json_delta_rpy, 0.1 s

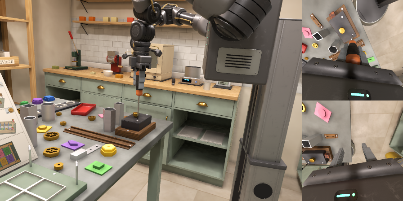R 470 -330 182, 0 0 -100, 0 -100 0, 56. L 377 -15 224, 0 0 -100, -56 83 0, 29. Base. Camera 161 867 388, 18 -95 -24, -98 -20 7

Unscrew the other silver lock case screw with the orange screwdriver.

{"left": {"position": {"x": 0.1, "y": -0.1, "z": -3.5}, "rotation": {"roll": 0.1, "pitch": -0.1, "yaw": -0.2}, "grip": 0.00}}
